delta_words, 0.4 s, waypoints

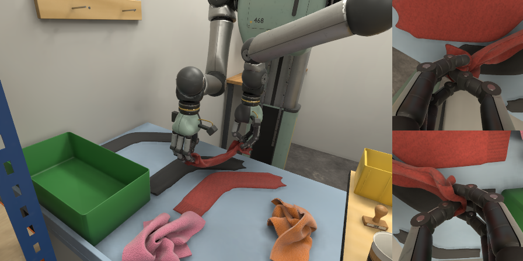R -8 396 629, 0 100 0, -56 -1 -83, 0, tips 0 -4 142, 23 1 143, 0 14 148, -23 1 144. L 186 397 728, -1 100 0, -100 -1 0, 0, tips 0 -4 139, 23 8 140, 0 -16 149, -23 8 140. Base. Camera 506, 2 44 90, 100 -5 0

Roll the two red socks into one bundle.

R right 4 down 20 near 11 tipaway 0 close 1t500508496i500500500m500488495r500499500 L right 7 down 19 near 10 ccw 1t500486490i500499500m500526489r500500500 B500500500
